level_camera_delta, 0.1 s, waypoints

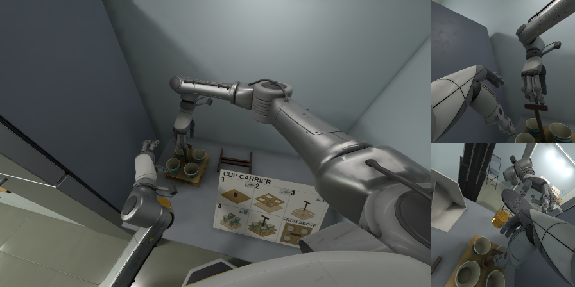R -123 563 508, 3 100 1, -39 1 -92, 54, tips 13 17 134, 24 87 136, 6 87 135, -11 85 131. L -211 516 382, 10 67 74, 41 65 -64, 99, tips 9 7 134, 26 -108 135, 7 -109 135, -11 -44 71. Base. Head -17 49. Camera 825, 0 75 66, 100 0 0

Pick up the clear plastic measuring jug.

R483510508499509502499t500500500i500496500m500496500r500498500 L500500500500500500501t500500500i500500500m500499500r500500499 B500499500 E503500
